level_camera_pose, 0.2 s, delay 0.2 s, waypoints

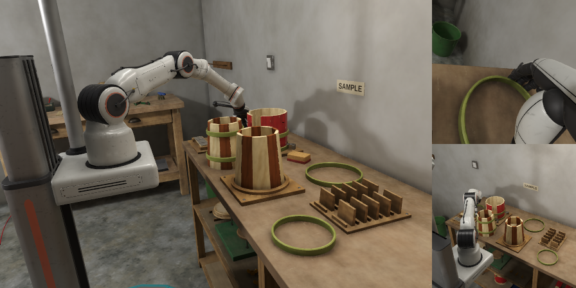R 107 484 1662, 0 100 1, 41 -1 91, 136, tips 22 -34 165, 30 165 167, 6 166 168, -17 164 164, -39 158 139. Base. Camera 494, -2 30 95, 100 8 0
R527621666500600501541499591136t500500500i500500500m500500500r500500500l500500500 B500500500

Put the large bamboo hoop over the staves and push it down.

R527622665500600500540500591136t500508503i499494501m500497498l499502498 B501500500
